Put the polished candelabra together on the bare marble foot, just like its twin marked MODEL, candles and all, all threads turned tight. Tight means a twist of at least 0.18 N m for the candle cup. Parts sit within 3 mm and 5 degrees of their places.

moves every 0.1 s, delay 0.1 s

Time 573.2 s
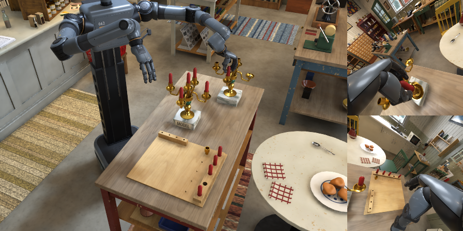C540 R469697570499600500549500413096t517487622i529606623m506607625r482607621e371673587 L581732636500600501415500447030t517475623i526429624m506429624r487460566e531679707

L500517501
L500511501
L500505500
hold
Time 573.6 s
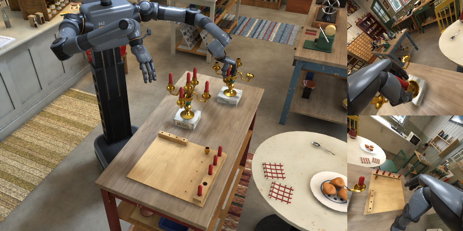C540 R469697570499600500549500413096t517487622i529606623m506607625r482607621e371673587 L581740636500600500415500447034t517478623i526428625m506428624r487460567e531682706

hold
hold
L500499501500501500500t500496500i499507499m500504500
hold
Lm500504500
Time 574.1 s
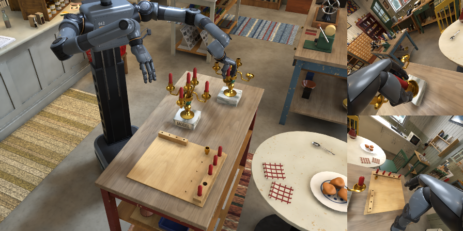C540 R469697570499600500549500413096t517487622i529606623m506607625r482607621e371673587 L582741636500600500415500448033t517478623i526429625m506428624r487460567e531682707

L500500500500503500500t500497500i500503500m500504500
L500500500500514500500t500497500m500504500
L499500500501526501500m500504500
L499500501501536502500t500501500i500499500m500500501
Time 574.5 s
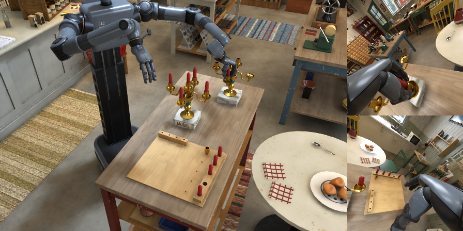C540 R469697570499600500549500413096t517487622i529606623m506607625r482607621e371673587 L582741636500600501410500456023t517474623i525435625m506434624r487460567e531681709

L499499501500542502500t500492498i500504499m500503499r500500498
L499499500500543502500t501483495i499509497m500507497r500500497
L500499500501543502500t501479494i499511497m500510496
L500499500501537502500t501482495m500508496r500500497
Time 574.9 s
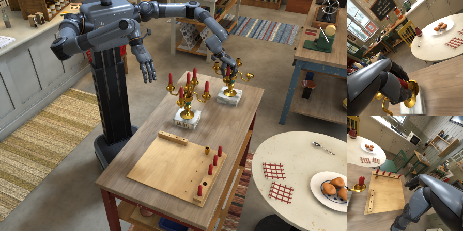C540 R469697570499600500549500413096t517487622i529606623m506607625r482607621e371673587 L581741636499600503401499514019t518472623i525436624m506435624r487460566e531677722

L500499500500529501500t499484495i499510497m500508497r500500497
L501500499499517501500t497486496m500507497r500500497
L501500499t496487496i499510497m500506498r500500497
Lt496488496i500507498m500506498r500500497
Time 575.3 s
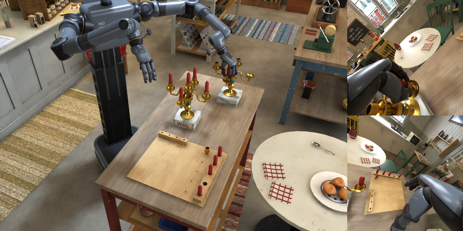C540 R469697570499600500549500413096t517487622i529606623m506607625r482607621e371673587 L581740636500600504416498554017t521470623i525438624m506436624r487460562e530674729

L501500501500500500500t496488497i500505499
Lt496489497i500504499m500505498r500499497
hold
Lt496491497i500503499
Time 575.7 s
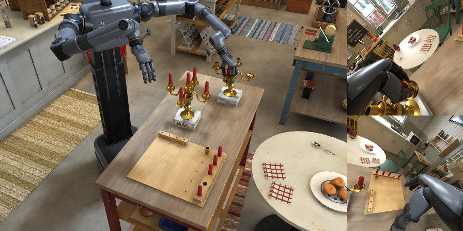C540 R469697570499600500549500413096t517487622i529606623m506607625r482607621e371673587 L581740635500600504416498554017t519471623i525439624m506436624r487459559e530674729

Lm500505498r500499499
Lt496492498
Lr500499499
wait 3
Lt498495499i500502500m500503499
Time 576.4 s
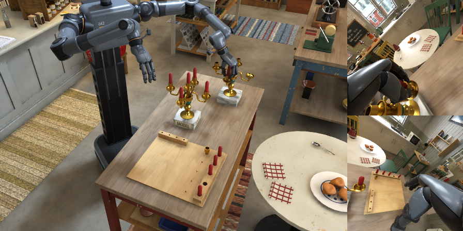C540 R469697570499600500549500413096t517487622i529606623m506607625r482607621e371673587 L581740635500600504416498554018t518471623i525439624m506435624r486458556e530674729

L500501502500498500500t500499500i500501500m500501500
L500501502500489500500t500501500i500499500m500499500
L501501501500478499500t500501500i500498500m500498500
L501502501500468499500t500502500i500498500m500498500
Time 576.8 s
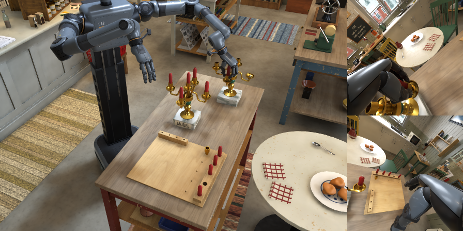C540 R469697570499600500549500413096t517487622i529606623m506607625r482607621e371673587 L581740636499600504410498544020t519473623i525438624m506434624r486458556e530674728

L501501501499461498500t500502500i500498500m500497500
L500499500499459498500t499505500i501493500m500496500r500501503
L500499499500459498500t499505500i501492500m500496500r500502506
L500499499500462498500t499504500r500502508
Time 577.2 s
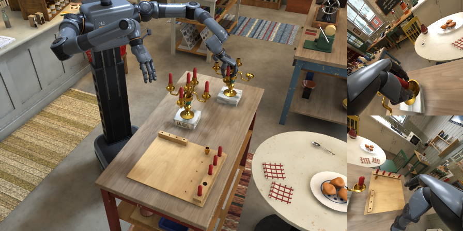C540 R469697570499600500549500413096t517487622i529606623m506607625r482607621e371673587 L582741636499600501401499488029t518477623i525432624m506431624r487458558e531678719

L499500499500469498500t499501500i500498500r500501506
R499500500 L499500499500482499500r500500504
L499499500500494500500r500500503
R500499501
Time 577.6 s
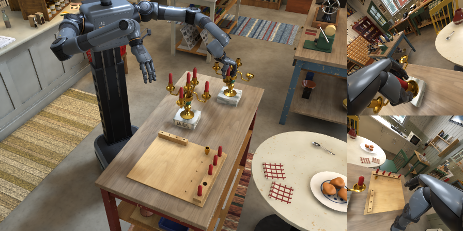C540 R469697570499600500549500413096t517487622i529606623m506607625r482607621e371673587 L582741636500600500412500452034t517479623i526428624m506429624r487460565e531681708

hold
Lt500497500i500502500m500502500
Lt500495500i500504500m500505500
L500500499i500504500
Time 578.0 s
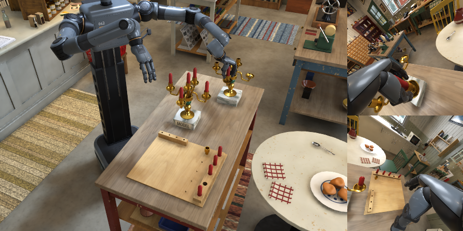C540 R469697570499600500549500413096t517487622i529606623m506607625r482607621e371673587 L582741636499600500412500452032t517477623i526429624m506430624r487460567e531681708

L500500499500501500500t500496500i500504500m500505500
L500500500500503500500t500496500i500504500m500504500
L500500501500515500500i500504500
L499500500501530501500t500496499i500501500m500502499
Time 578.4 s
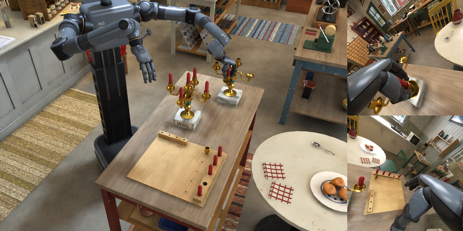C540 R469697570499600500549500413096t517487622i529606623m506607625r482607621e371673587 L582741636500600501410500457022t517473624i525434625m506434625r487460567e531681708

L499500500501541502500t501487496i500505498m500506497r500500497e499491534
L499500500501546503500t502480493i499508497m500509496
L499499500501548502500t500485495m500508497r500500497
L499499500500546502500t498485496i499509498m500509497r500500497
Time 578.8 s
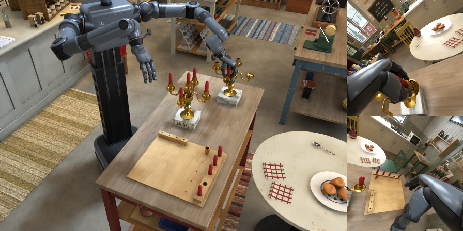C540 R469697570499600500549500413096t517487622i529606623m506607625r482607621e371673587 L581741636499600504402498518018t520470623i525435624m506435624r487460564e531678721

L500500500500538502500t496486496r500500497
L500500499500529502500r500500497
L500500499500517501500t496486496m500506498r500500497
Lt495488496i499507498m500505498
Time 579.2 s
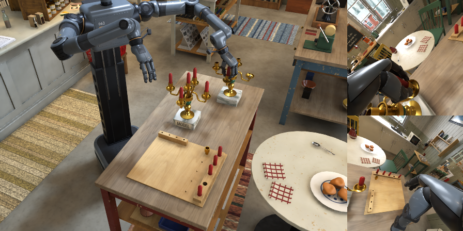C540 R469697570499600500549500413096t517487622i529606623m506607625r482607621e371673587 L582740636500600505423497564018t521470623i525435624m506437624r487460561e530675730

L499500498t494489496r500499497
L500500500t495490497i500505499m500505498
Li500503500
Li500502500r500499499
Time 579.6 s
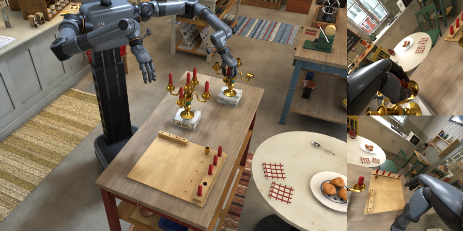C540 R469697570499600500549500413096t517487622i529606623m506607625r482607621e371673587 L581740636500600505424497565018t518471623i525437624m506435624r487459558e530675730

Lt497491498i500502499
Lr500499499
Lt497492498r500499499
hold
Li500502500
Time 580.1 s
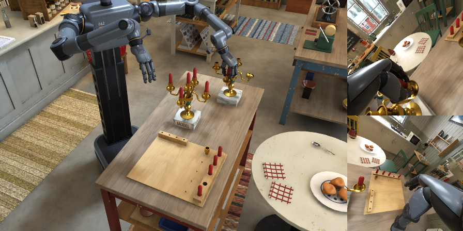C540 R469697570499600500549500413096t517487622i529606623m506607625r482607621e371673587 L581740636500600505424497565018t518471623i525437624m506435624r486457556e530675730

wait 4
Lt497493498i500501499
Lm500505498
Lt498495499i500501500m500504499
L500500501t499499500i500500501m500501500
Lt500501500m500499500
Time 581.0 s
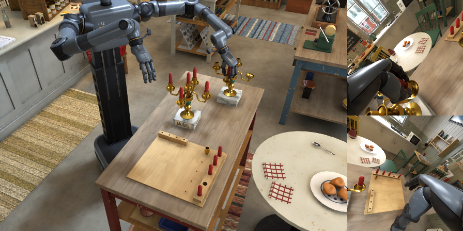C540 R469697570499600500549500413096t517487622i529606623m506607625r482607621e371673587 L581740636500600505424497565019t518471623i525436624m506435625r486457556e530675730

Lt500501500i500499500m500499500
Lt500502500i500498500m500498500
L500499501t500502500i500497500m500498500
L499496500t500507500i501492500m500493500r500501503
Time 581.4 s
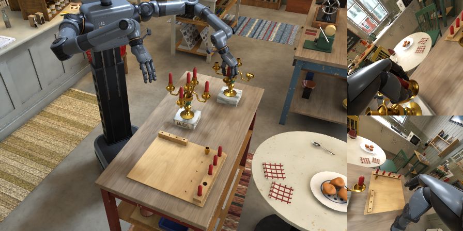C540 R469697570499600500549500413096t517487622i529606623m506607625r482607621e371673587 L582740636500600505424497565023t518473624i525434625m506433625r486457556e530675730

L499489500t499508500i501489500m500492500r500501505
L499480500i501492500r500501505
L500468500i500497500r500501505
L500459499t500502500r500501505
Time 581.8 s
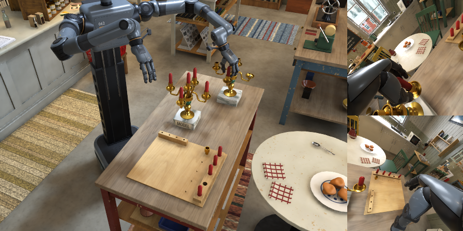C540 R469697570499600500549500413096t517487622i529606623m506607625r482607621e371673587 L581734636500600505424497565040t517481624i526424625m506425625r487458561e529673731

L500454499500499500500r500501505
L500459497500497500500
L501476491499490500500
L501495485497482500500
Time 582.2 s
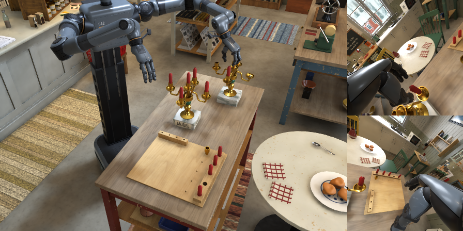C540 R469697570499600500549500413096t517487622i529606623m506607625r482607621e371673587 L581716635500600504422497562041t517482624i526424625m506424625r487460566e529668731

L502506481497476499500
L503509480497475499500
L502508481497479498500
L501507486498486498500
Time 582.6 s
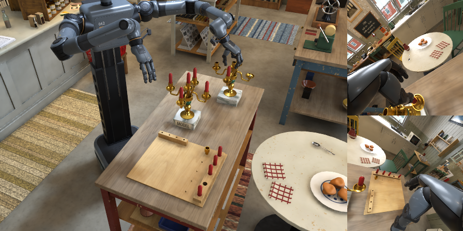C540 R469697570499600500549500413096t517487622i529606623m506607625r482607621e371673587 L582718627499600499405499532041t517482624i526424625m506424625r487459566e531671722

L500503494500493499500
hold
hold
hold
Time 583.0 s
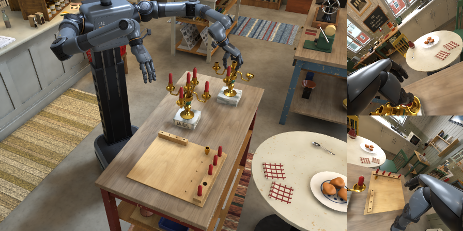C540 R469697570499600500549500413096t517487622i529606623m506607625r482607621e371673587 L582719624500600499403501523041t517482624i526424625m506424625r487459566e531673717

B501500499
B503500493
B507500483
B512500471
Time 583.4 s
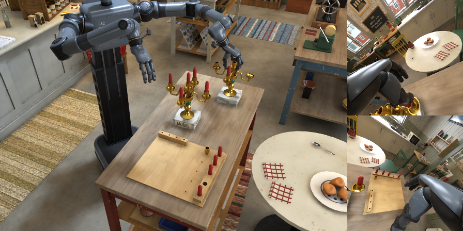C540 R468697569499600500548500412096t517487622i529606623m506607625r482607621e370673586 L582719622500600498403501524041t517482624i526424625m506424625r487459566e532673716

R499501497 L499501496500500500500 B517499461
R498502496 B521499452
L498501495 B525499445
B528498438
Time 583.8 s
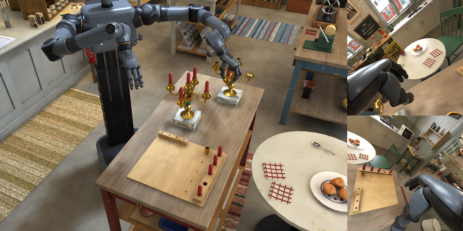C540 R454697554499600500536500407096t517487622i529606623m506607625r482607621e360673584 L573720592500600498407501536041t517482624i526424625m506424625r487459566e535673695

B531498431
R498500499 B533498427
L498499499 B535497424
B536497420
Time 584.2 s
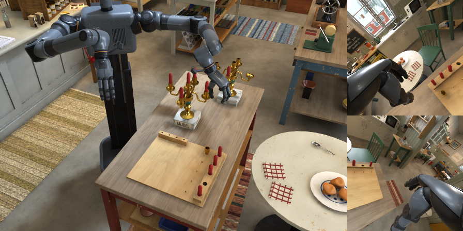C540 R426697533499600500516500401096t517487622i529606623m506607625r482607621e342673583 L551720546500600498416501555041t517482624i526424625m506424625r487459566e536673655

B536497421
B536497423
B535497424
B533497428
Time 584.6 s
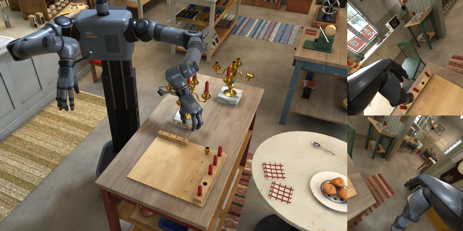C540 R389698517499600501492501400096t517487622i529606623m506607625r482607621e320673586 L513720499499600499432500574041t517482624i526424625m506424625r487459566e525673609

L500499501 B531498434
R500499502 B528498440
L501499502 B525498446
B521498453
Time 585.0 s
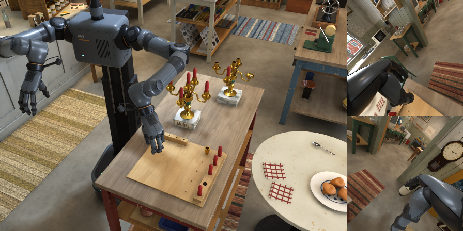C540 R357698511499600501472501404096t517487622i529606623m506607625r482607621e302673593 L475720468499600499449500586041t517482624i526424625m506424625r487459566e508673573

B517499464
R502498502 L502499502 B513499474
B508499483
R504499501 L504500502 B503499492
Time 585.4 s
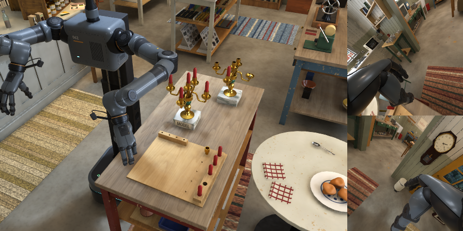C540 R340697510500600501462501407096t517487622i529606623m506607625r482607621e293673598 L453720455499600499458501591041t517482624i526424625m506424625r487459566e495673554

hold
hold
hold
hold
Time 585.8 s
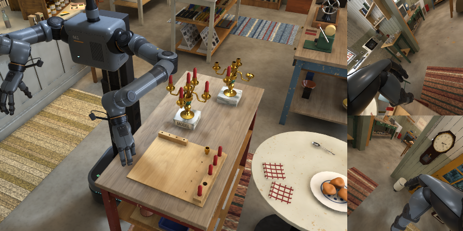C540 R340697511499600501462500408096t517487622i529606623m506607625r482607621e292673598 L453720455499600499458501591041t517482624i526424625m506424625r487459566e494673552

hold
hold
hold
hold
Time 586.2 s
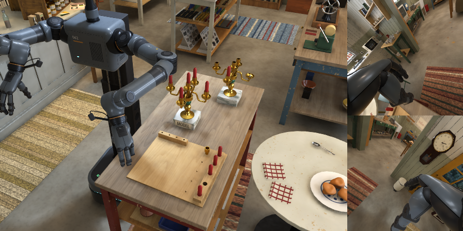C540 R340697511499600501461500408096t517487622i529606623m506607625r482607621e292673598 L452720455499600499458501591041t517482624i526424625m506424625r487459566e494673552

hold
L505503505500499500500 B500500500
L512507511500497500500
L521511519500494500500
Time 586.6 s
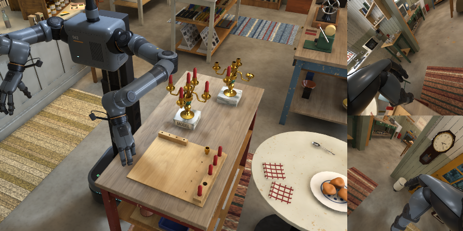C540 R339697511499600501461500408096t517487622i529606623m506607625r482607621e292673599 L454721456499600499457501590041t517482624i526424625m506424625r487459566e494673553

L528515526500489500500
L534519531500482500500
L537521534501476500500
L537521534501472500500
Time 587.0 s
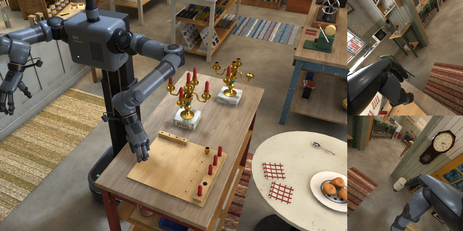C540 R340697511499600501461500408096t517487622i529606623m506607625r482607621e292673599 L467728468499600498439501579041t517482624i526424625m506424625r487459566e502669561

L536521533501471500500
L537521533501471500500
L537521534500471500500
L538521534500471500500
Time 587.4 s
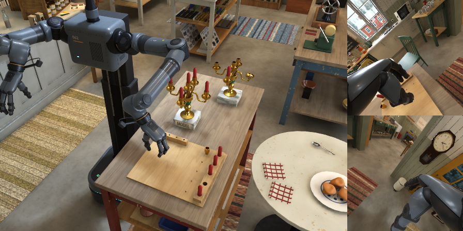C540 R339697511499600501461501408096t517487622i529606623m506607625r482607621e292673598 L483737482499600498411500546041t517482624i526424625m506424625r487459566e506666567

L537521534501471500500
L537520534501471500500
L536520533501471500500
L536521533501471500500
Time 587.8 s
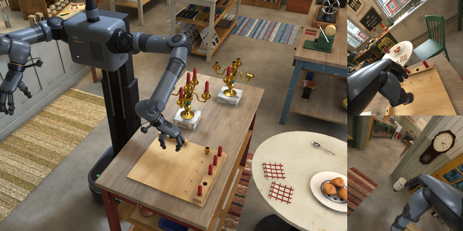C540 R340697511499600501461500408096t517487622i529606623m506607625r482607621e292673598 L500747496499600498400499504041t517482624i526424625m506424625r487459566e509663572

L537521534501471500500
L537520533500471500500
L537521533500472500500
L537521534500472500500
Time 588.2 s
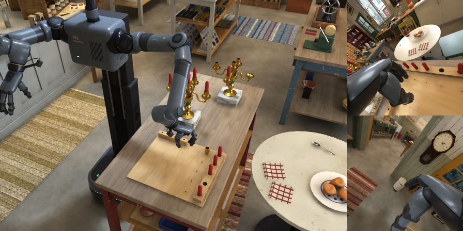C540 R340697511499600501461500408096t517487622i529606623m506607625r482607621e292673599 L517756510499600497408498460041t517482624i526424625m506424625r487459566e510662575

L536522533500471500500
L535523532501472500500
L534524531501474500500
L531524528500478500500
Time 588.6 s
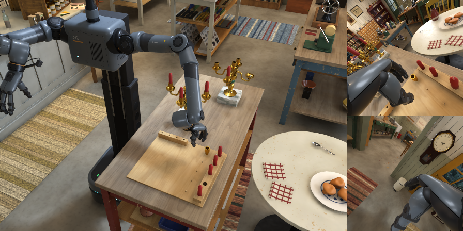C540 R340697511499600501461500408096t517487622i529606623m506607625r482607621e292673599 L533766524500600497434498425041t517482624i526424625m506424625r487459566e511664576

L527524525500484500500
L520522519500490500500
L514519513500494500500
L508516508500497500500
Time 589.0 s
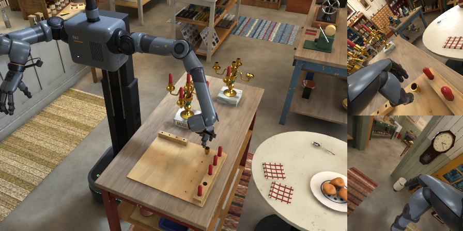C540 R340697511499600501461500408096t517487622i529606623m506607625r482607621e292673598 L544777534500600497452498412041t517482624i526424625m506424625r487459566e512671577

L504512504
L501507502
hold
hold
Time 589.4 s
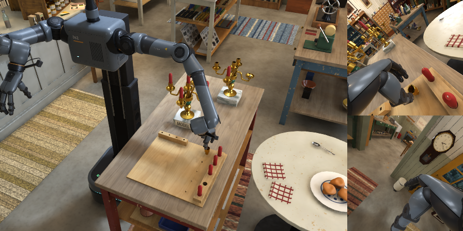C540 R340697511499600501461500408096t517487622i529606623m506607625r482607621e292673598 L546781535500600497453498412041t517482624i526424625m506424625r487459566e513675576

hold
L499505498
L499512496
L499517497500500499500
L499518499
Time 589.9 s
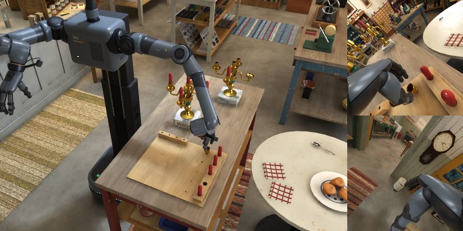C540 R340697511499600501461500408096t517487622i529606623m506607625r482607621e292673598 L546784535500600497453498412041t517482624i526424625m506424625r487459566e512677576

L499515500
L500510500500500500500
hold
hold
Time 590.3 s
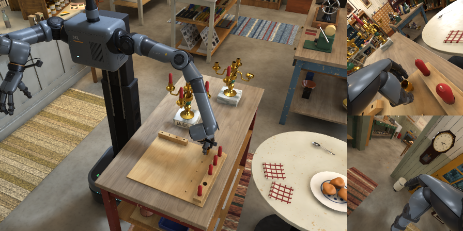C540 R340697511499600501461500408096t517487622i529606623m506607625r482607621e292673598 L546790534501600498453498412041t517482624i526424625m506424625r487459566e511683574

hold
Lt500495500i499506500m500506500
hold
Lt500495500i499506500m500506500
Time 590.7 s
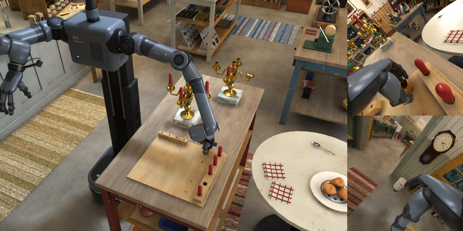C540 R340697511499600501461500408096t517487622i529606623m506607625r482607621e292673598 L546790534501600497453498412036t517480624i526427625m506427625r487459566e511683574

Lt500496500i499506500m500506500
Lt500496500i499506500m500506500
Lt500496500i499506500m500506500
Lt500496500i499507500m500506500
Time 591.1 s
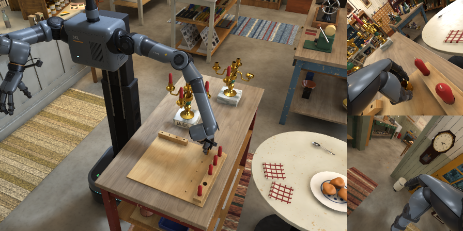C540 R340697511499600501461500408096t517487622i529606623m506607625r482607621e292673598 L546790534501600497453498412024t517475624i525435625m506435625r487459566e511683574

Lt499500500i500502500m500501500
Lt500493498i500504498m500504498r500500499
Lt501486496i500507497m500506496r500500497
Lt502481495i499509497m500509496
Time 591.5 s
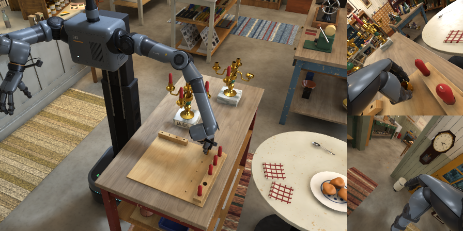C540 R340697511499600501461500408096t517487622i529606623m506607625r482607621e292673598 L546790534501600497453498412021t517474623i525437625m506437625r487459566e511683574

L500500500r500500497
L500495500t502482495i499510497r500500497
L500487501t502483495m500509496
L504477505500498500500m500510496r500500497
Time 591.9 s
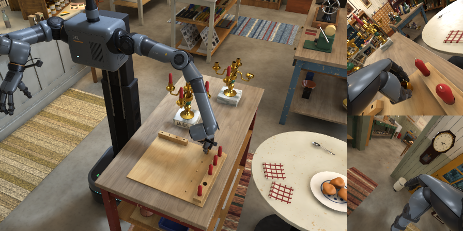C540 R340697511499600501461500408096t517487622i529606623m506607625r482607621e292673598 L546789534501600497453498412019t517472623i525437625m506437625r487459562e511683574

L510469511500496500500r500500497
L518463520500494500500
L525460528500491501500r500499497
L530459534500488501500
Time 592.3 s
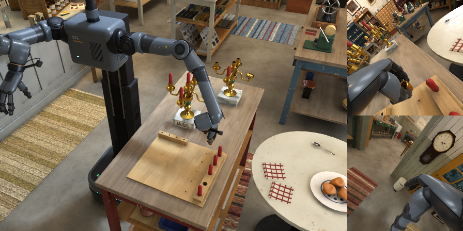C540 R340697511499600501461500408096t517487622i529606623m506607625r482607621e292673599 L551775540501600497459498409019t517472623i525438625m506437624r487459559e513671578

L533460537500487500500
L534462538500487500500r500499499
L534463537500487500500
L534463538501487500500
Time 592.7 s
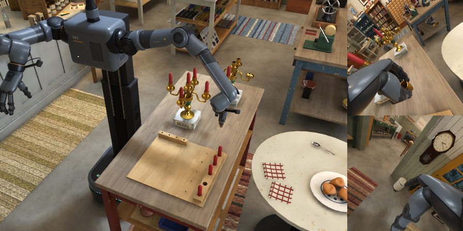C540 R340697511499600501461500408096t517487622i529606623m506607625r482607621e292673598 L566758556502600497478497403019t517472623i525438625m506437624r487458557e512656582

L534464539501487501500
L534466537500488500500
L531469534500489500500
L527472530500491500500
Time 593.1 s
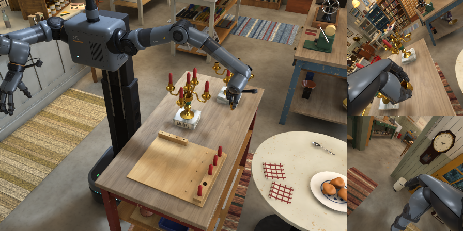C540 R340697511499600501461500408096t517487622i529606623m506607625r482607621e292673598 L581743572502600497496497400019t517472623i525438625m506437624r486458557e511651584

L523476526500494500500
L518481521501496499500
L514485516
L510490511500499500500
